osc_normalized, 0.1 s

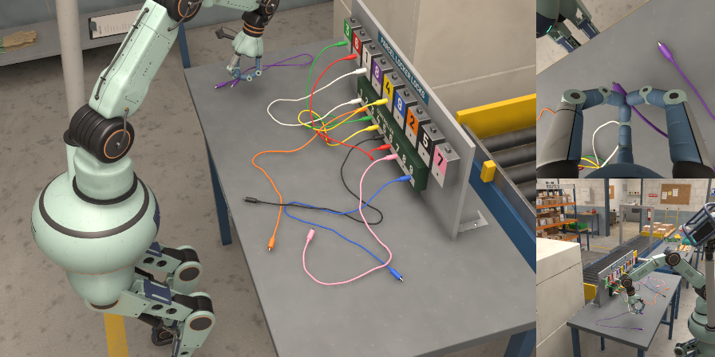R 371 285 929, -38 -7 -92, 76 54 -35, 5, tips 0 -11 131, 9 4 132, -10 5 132. Base. Camera 71 -1322 2088, 16 70 -70, 96 -28 -6

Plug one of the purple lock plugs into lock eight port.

[0.045, -0.075, 0.067, 0.082, -0.099, 0.163, 1.00, 0.000, 0.000, 0.000, -0.006, -0.006, 0.001, 0.000, -0.006, 0.001, 0.000, 0.000, 0.000]
